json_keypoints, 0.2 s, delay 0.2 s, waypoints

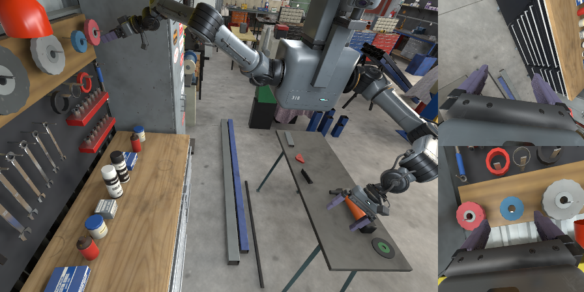R -74 -926 733, -1 -92 -39, 100 0 0, 94. L 550 31 342, 9 -48 -87, -60 -72 34, 94. Base. Camera 957 -487 989, -77 8 -64, 3 100 9
{"right": {"points": [-73.0, -815.2, 780.0, -130.6, -925.4, 733.5, -16.6, -925.9, 732.9]}, "left": {"points": [538.4, 88.7, 446.5, 515.3, -10.6, 361.3, 584.2, 71.8, 323.0]}, "base": [0.0, 0.0, 0.000]}

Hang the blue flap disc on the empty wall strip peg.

{"done": true}
